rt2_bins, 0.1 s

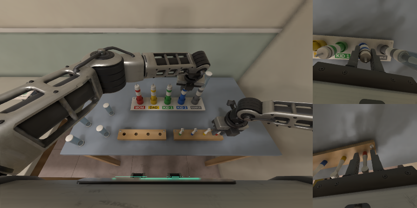R 294 -298 44, 0 0 -100, -1 -100 0, 29. L 504 -154 133, 34 -5 -94, -15 -99 0, 27. Base. Head 0 54. Camera 113 0 537, 58 0 -81, 0 -100 0

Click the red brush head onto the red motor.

0 128 128 128 128 128 128 239 128 127 126 130 139 128 213 128 128 128 128 128
